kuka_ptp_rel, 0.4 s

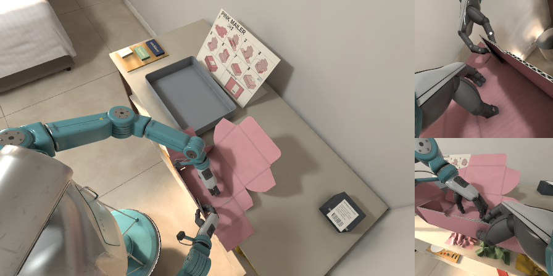R joints -1 25 -2 128 44 -59 34, 436 -165 847, 10 67 -74, 100 -7 7, 7, tips 16 38 122, 21 63 123, 4 58 125. L joints 77 4 -83 63 87 -51 -46, 531 -95 817, 15 -2 -99, 7 100 -1, 66, tips 15 -6 124, 21 -88 125, 4 -85 125. Torso joints 263. Base. Camera 304 -245 1767, 34 31 -89, 79 -60 9

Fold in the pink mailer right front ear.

R: PTP_REL {A1 -5.84, A2 0.17, A3 1.41, A4 1.54, A5 0.56, A6 9.17, A7 -6.09}
R: GRIP(19.3)
R: SET_thumb({thumb_x 0.1, thumb_y -7.3, thumb_z 0.6})
R: SET_index({index_x 0.0, index_y 6.9, index_z 0.0})
R: SET_middle({middle_x 0.5, middle_y 7.0, middle_z 0.6})
L: GRIP(50.9)
L: SET_thumb({thumb_x 0.3, thumb_y 1.9, thumb_z -0.3})
L: SET_index({index_x -0.6, index_y -0.3, index_z 0.6})
